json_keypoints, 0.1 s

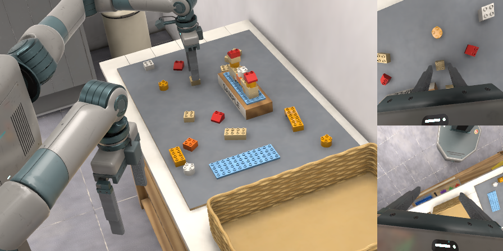R 494 -168 1039, 0 0 -100, 0 100 0, 128. L 369 675 793, 0 0 -100, -44 90 0, 50. Base. Camera 967 -985 1931, -29 74 -61, 96 27 -13
{"right": {"points": [494.3, -168.1, 1158.8, 494.0, -242.3, 1038.9, 494.2, -94.3, 1038.7]}, "left": {"points": [368.3, 674.9, 913.3, 353.1, 705.9, 793.1, 384.2, 643.2, 793.4]}, "base": [0.0, 0.0, 0.000]}

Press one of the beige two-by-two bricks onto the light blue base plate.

{"right": {"points": [494.1, -168.0, 1158.8, 493.9, -242.0, 1038.9, 494.1, -94.0, 1038.8]}, "left": {"points": [368.6, 674.3, 904.9, 353.4, 705.4, 784.7, 384.5, 642.6, 785.0]}}
